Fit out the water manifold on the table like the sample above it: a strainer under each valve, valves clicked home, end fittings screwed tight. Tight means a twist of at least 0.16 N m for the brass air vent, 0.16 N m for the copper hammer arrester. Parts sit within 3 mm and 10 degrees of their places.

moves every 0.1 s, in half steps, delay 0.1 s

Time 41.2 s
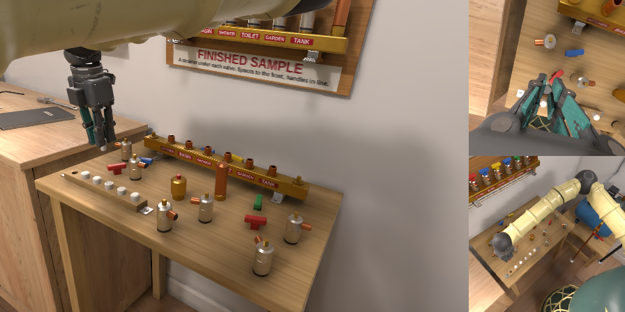C524 R432563417505599511588501453014e518481333

R593464576
R593470576
R592476574
R579488562500500497500
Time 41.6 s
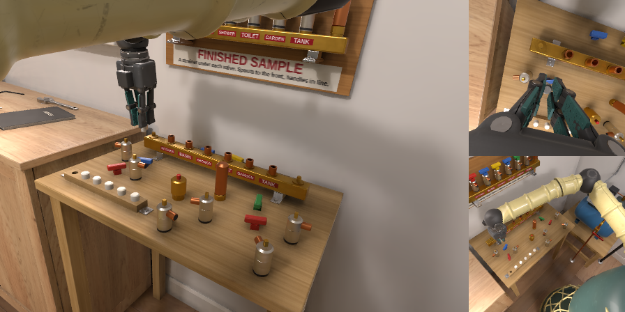C524 R453556434505599510588501453014e520481331

R562500548
R533512526
R509518508
R498514499
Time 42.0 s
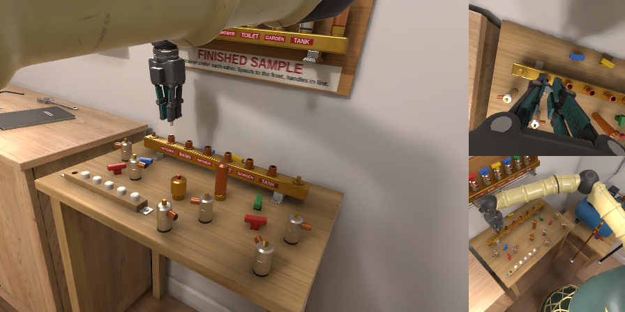C524 R462557440505599510588500453014e519483332

R497506500
hold
R498502499
hold
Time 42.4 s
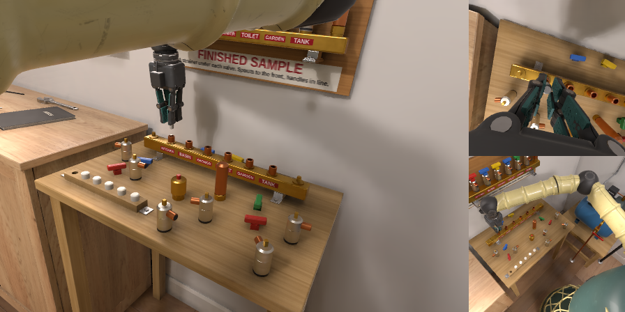C524 R462558441506599510588500453014e519483332

hold
hold
R500506500
R500516500
R500526500
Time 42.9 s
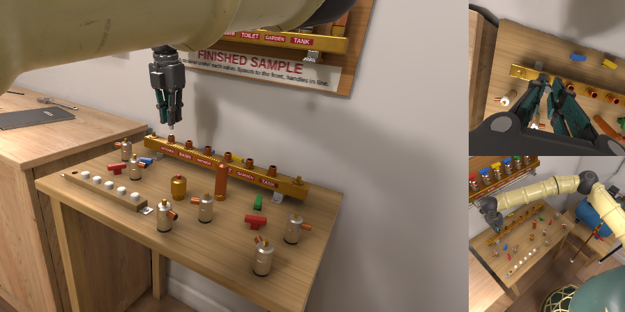C524 R461560440506599510588500453014e520484332

R497528500
R497524500
R500518500
R498512499
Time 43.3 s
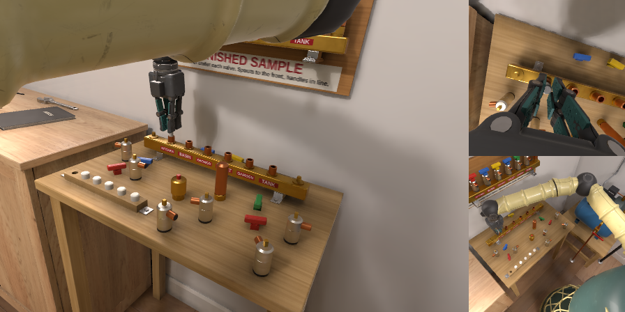C524 R461565441506599511588500452014e519487333

hold
R498500499
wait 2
R498504499
R498508499
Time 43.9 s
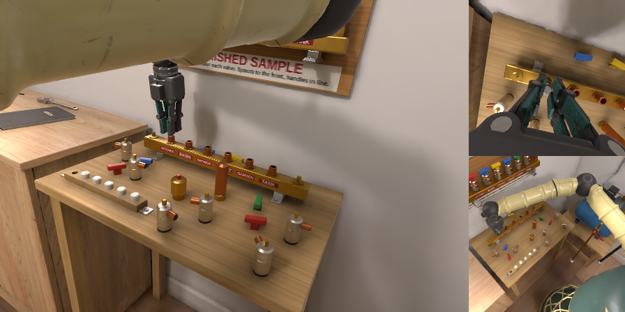C524 R461566441506599511588500453014e519487333

R498510499
R498510499500500500514
hold
hold
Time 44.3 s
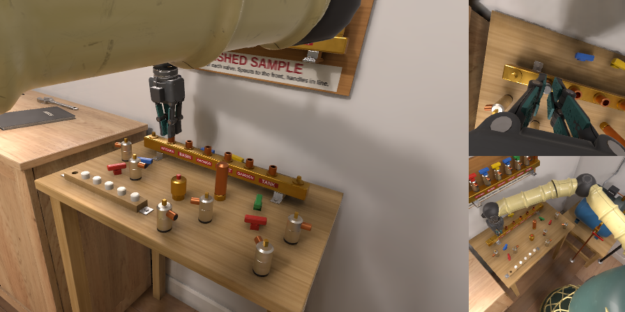C524 R461568440506599511588500453028e519488333

hold
R500496500
R500486500e504500495
R497476497
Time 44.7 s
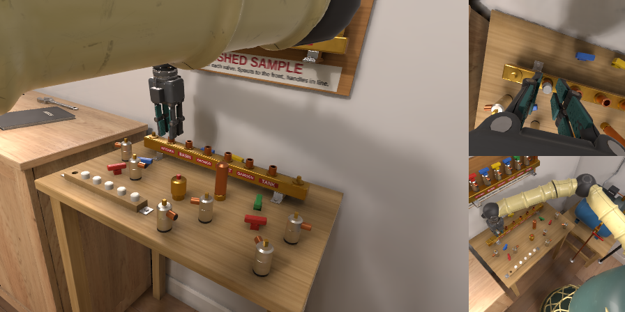C524 R461567440506599511588500453028e520488333

R484474481
R466476463
R446486443
R432496426
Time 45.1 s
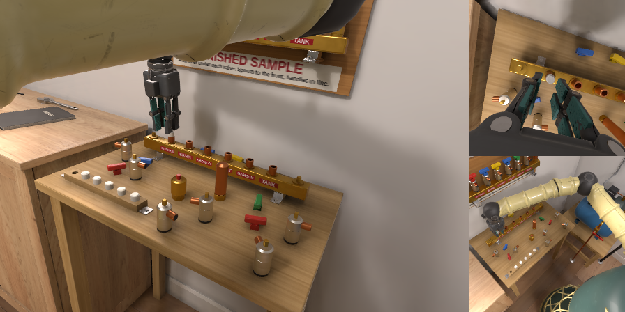C524 R454562433506599511588500452028e521484331

R424506417
R421512414499500502500
R421516414e500498500
R422520415
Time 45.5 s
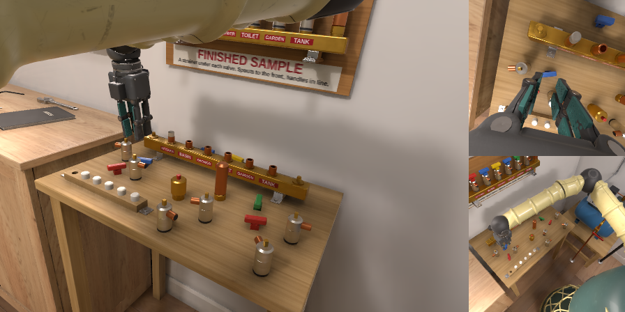C524 R437565414506599512588500452028e522481329

R423524418
R427528422
R444534439
R463536460
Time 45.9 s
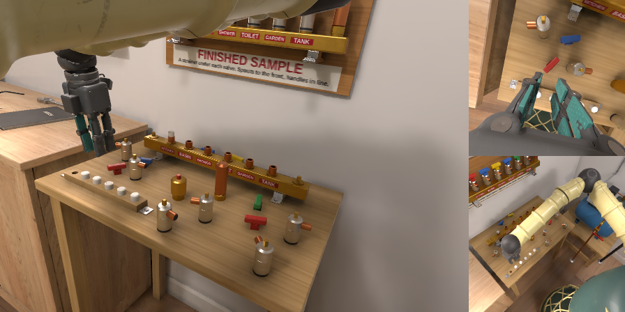C524 R422571397506599511588500453028e519481332

R482530482
R494518495
R500510500
R500506500
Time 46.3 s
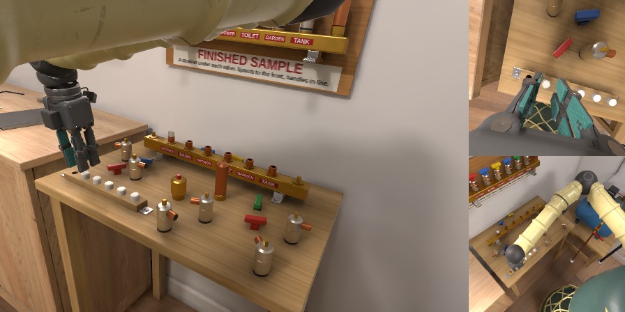C524 R420576395506599511588500452028e518483334

hold
hold
hold
R500514500e500518503
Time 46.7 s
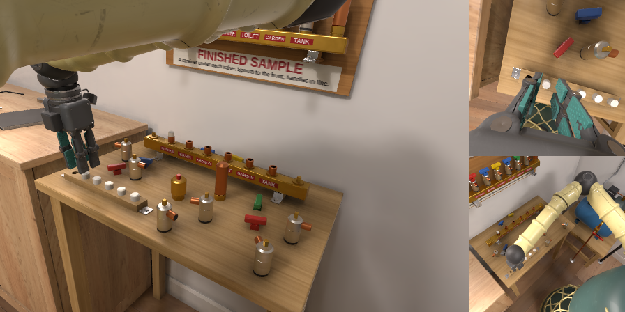C524 R420576395506599511588500452028e518483334

R500526500e503522503
R500528500
R498522499500500500481
R498514499
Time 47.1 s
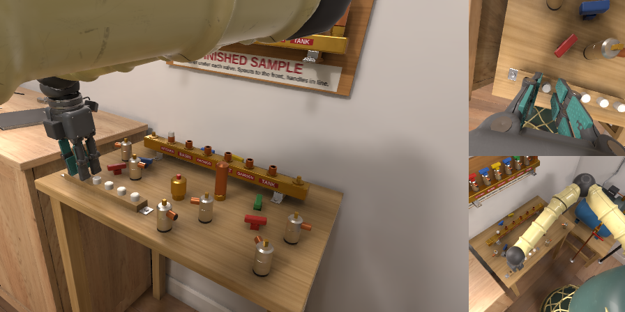C524 R420582395506599510588500452027e517487335

hold
hold
R500498500
R500488500
R500476500
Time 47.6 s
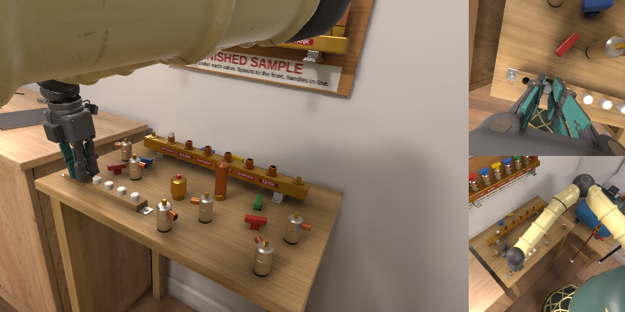C524 R420582395506599510588500452015e518487335

R509462505
R521454513
R545454531
R568458547e532488469
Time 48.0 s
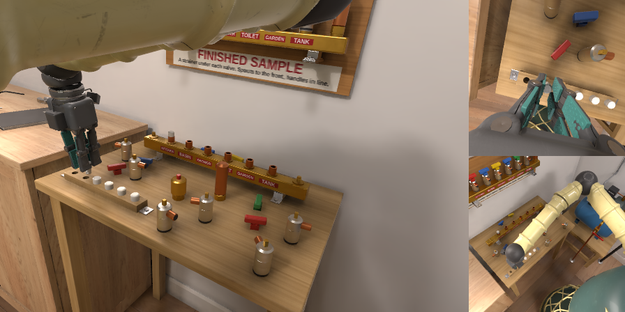C524 R425572398506599511588500453015e520482331

R584458559e533494468
R587464561
R589468563
R590470564
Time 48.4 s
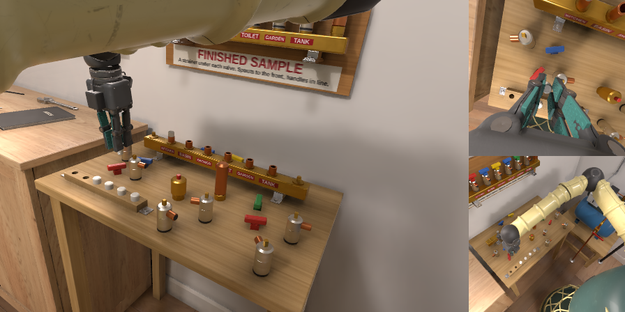C524 R442564410505599510588500453015e526480325

R593472564
R591476562
R590482561e509510492
R585488557e506516500
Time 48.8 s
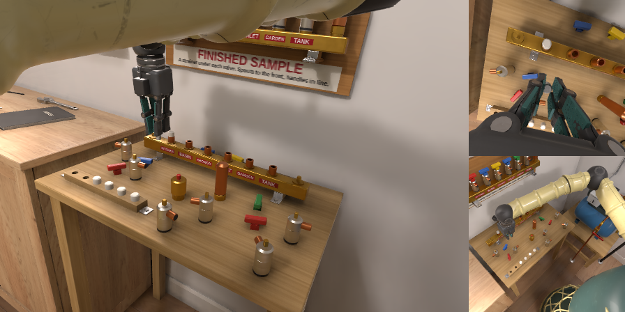C524 R464558426505599510588500453015e529481322

R567502544
R545514528
R521518513
R506514502
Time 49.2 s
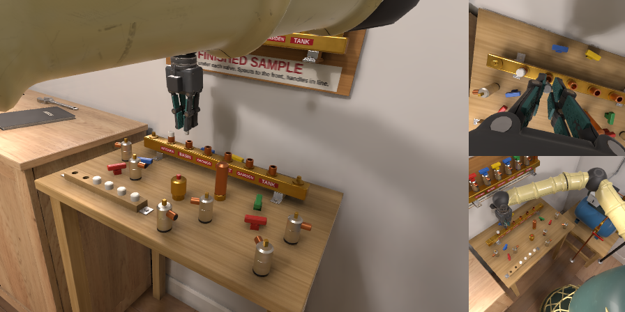C524 R475560433505599510588500452015e530484322

R498508499
R497504500
hold
R500502500
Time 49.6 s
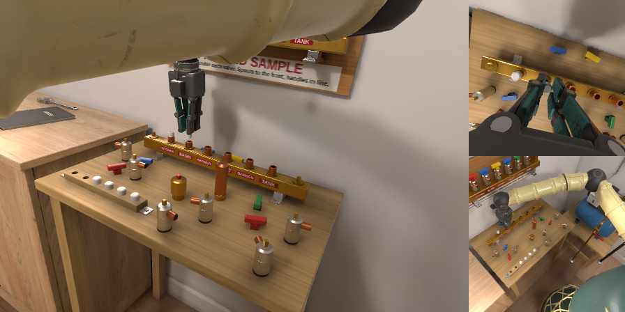C524 R475561433506599511588500453015e530485322

hold
hold
hold
R498504499
R498508499
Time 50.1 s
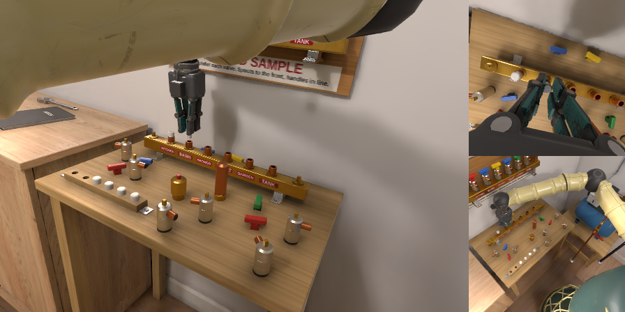C524 R476562433506599511588500453015e530485322

R500514500
R499518502
R499516502
R498512499
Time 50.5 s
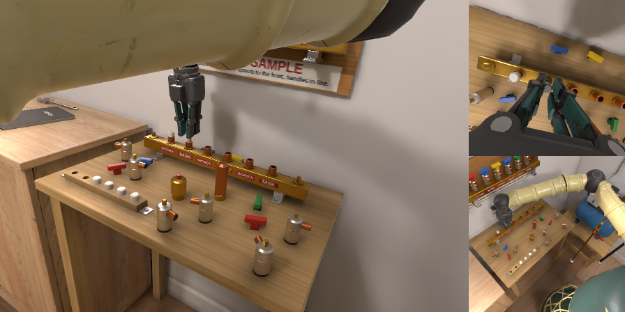C524 R475565433506599511588500453015e530487323

hold
hold
R500500500
hold
hold
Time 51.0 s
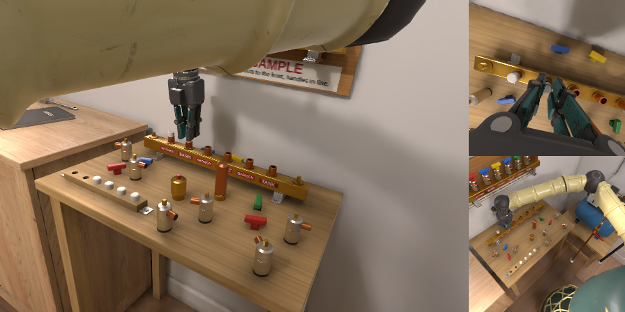C524 R475566433506599511588500453015e530487323

R498504499
R498508499
R498510499
R498508499500500500514
R498504499500500500513
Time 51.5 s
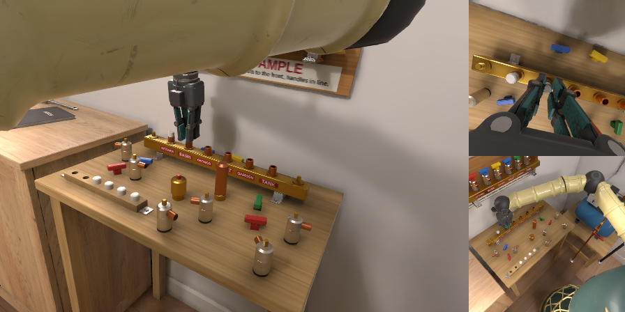C524 R475568433506599511588500452015e530488323

R498502499
hold
R500498500
R500486500
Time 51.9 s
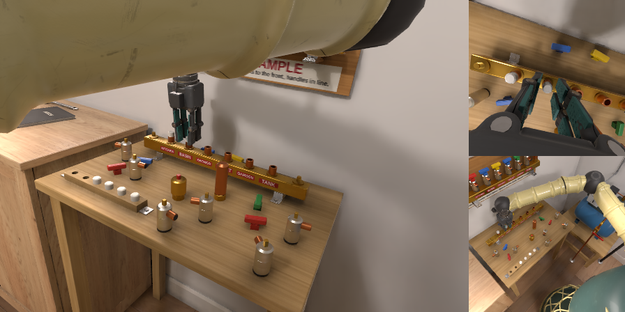C524 R475568432506599511588500452028e530488323

R497474497
R482472484
R460476466
R439486445
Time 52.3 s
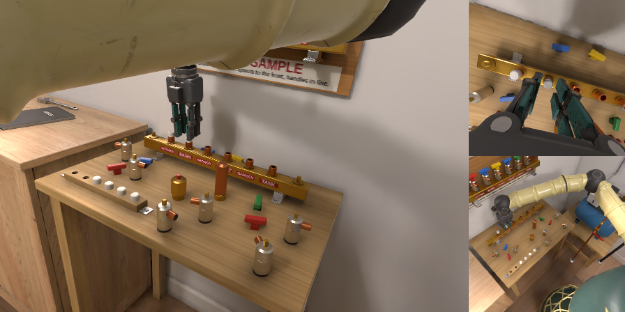C524 R472563430506599511588500452028e530484322

R424496429
R414506422e502490494
R412512422
R412516422
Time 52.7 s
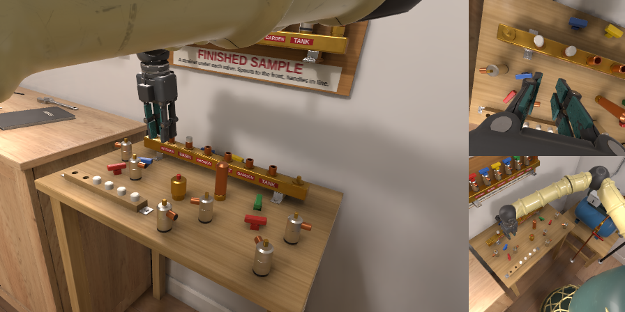C524 R453564412506599511588500452028e531481320

R413518420
R413524423
R419530428e485514521
R436536445e483520523
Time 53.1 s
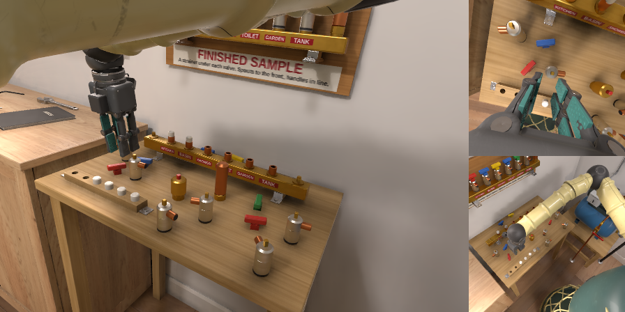C524 R437568397507599511588500452028e527480324

R456536462
R477528481
R492518494
R498512499
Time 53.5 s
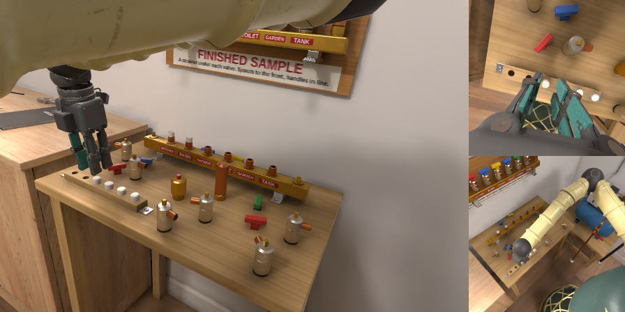C524 R429575390506599511588500452028e525483327

R500506500
hold
hold
R500514500
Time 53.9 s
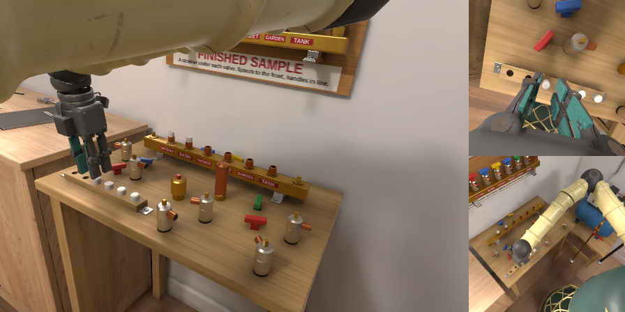C524 R429576390506599511588500452028e525483327

R500528500
R498530499
R498524499500500500481
R500512500
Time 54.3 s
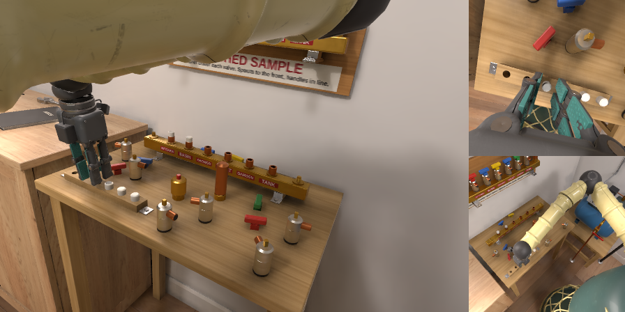C524 R428582390506599510588500452025e525486328

hold
R500500500
R500498500
R500486500500500500493
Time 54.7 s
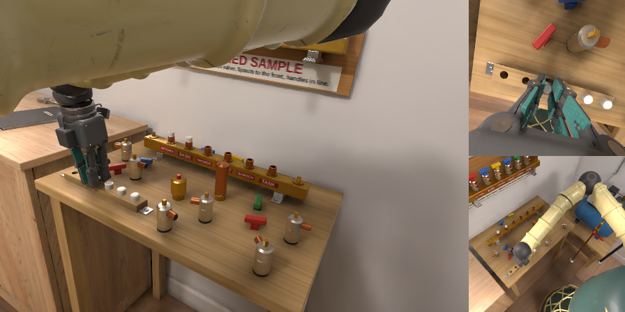C524 R429582390506599511588500452016e525487328

R502474501
R510462503
R525456511e519482477
R553456524
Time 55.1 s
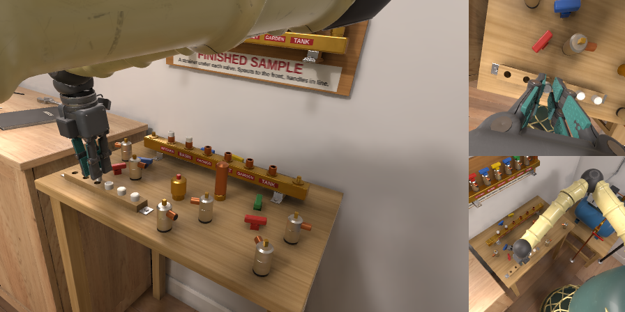C524 R431574391506599511588500453016e527483325

R580458539
R592460550
R596464553e528492464
R598468555e530502465
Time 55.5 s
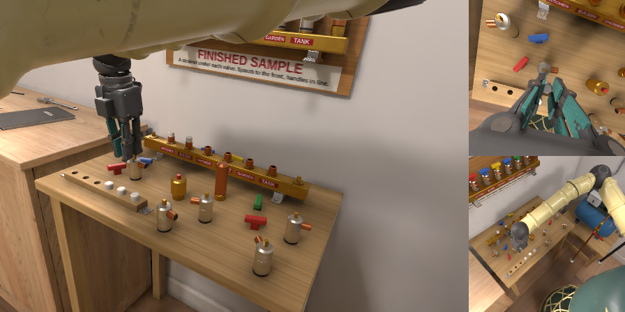C524 R453565403506599510588500453016e534479316

R599472556
R599474556
R599476556
R598480558
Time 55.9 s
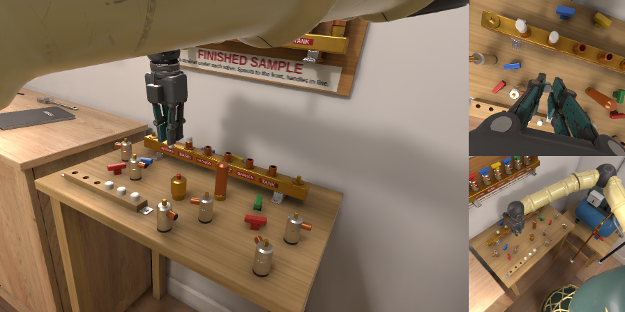C524 R473559414505599510588500453016e538480311

R591486557
R570500547
R547512535
R523516519
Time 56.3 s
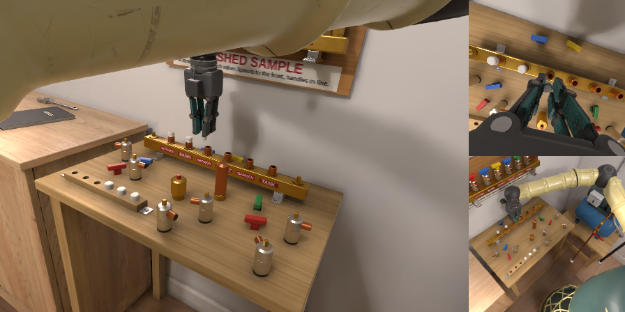C524 R489559424505599510588500452016e538482311

R505514507
R497510500
hold
R497502500
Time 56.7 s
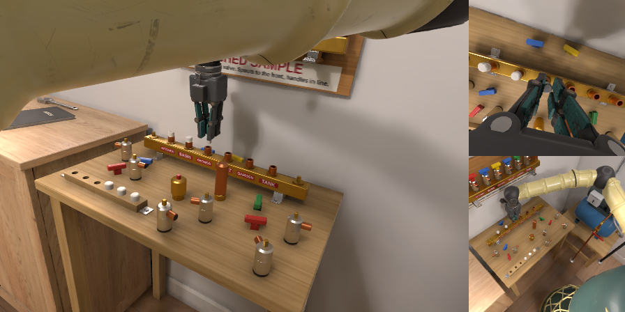C524 R490561425506599511588500452016e538483312

hold
hold
hold
R498504499e502512501
R498510499e502512501
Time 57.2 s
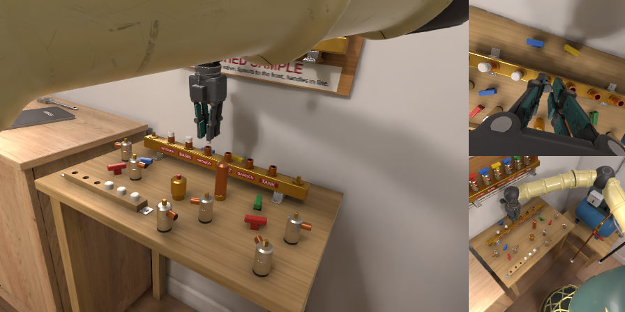C524 R490561425506599511588500452016e538484312

R498516499
R497518500
R499516502
R500512500
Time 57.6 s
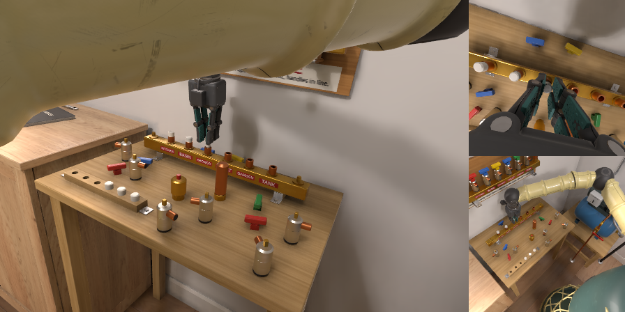C524 R489565425506599511588500452016e538486313

R500508500
hold
hold
R498502499
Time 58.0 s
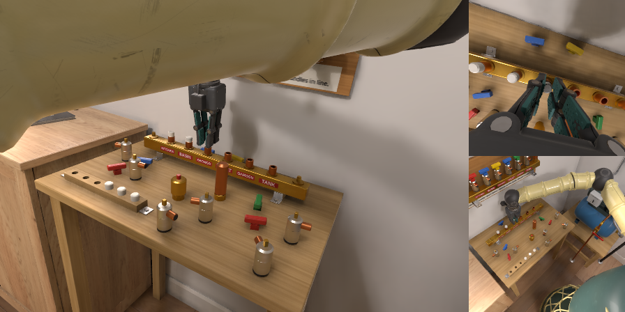C524 R489566425506599511588500452016e538486313

R498506499
R498510499
R498510499500500500514
R498506499500500500512
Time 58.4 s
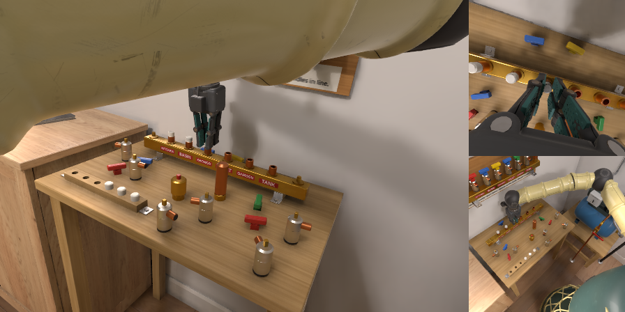C524 R489568425506599511588500452016e538487313

hold
hold
R500498500
R500486500
R497474497
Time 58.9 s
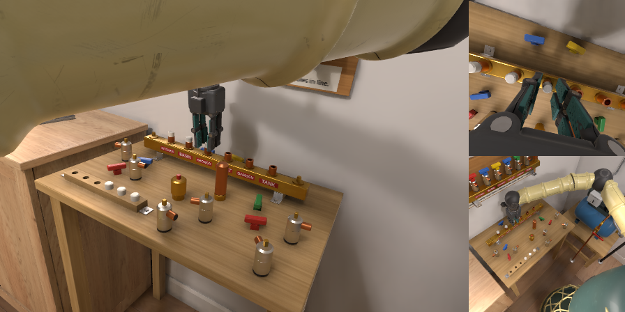C524 R489567425506599511588500452028e538487313

R479472485
R455476469
R431486452
R413498436
